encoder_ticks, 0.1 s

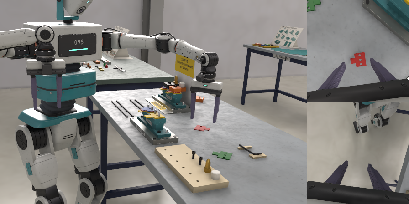R joints 102 71 -85 130 -77 100 -93, 330 -280 153, 0 0 -100, 45 90 0, 70. L joints 93 28 -105 44 -78 83 -55, 626 309 51, 0 0 -100, -94 -34 0, 89. Torso joints 366. Base. Camera 1435 -971 546, -63 73 -28, 75 66 5
3205,2854,1080,3528,1176,3182,990,70,3110,2364,857,2548,1158,2994,1418,89,366,0,0,2048

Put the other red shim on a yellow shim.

3205,2853,1080,3528,1176,3182,990,70,3104,2364,856,2547,1157,2987,1421,89,366,0,0,2048
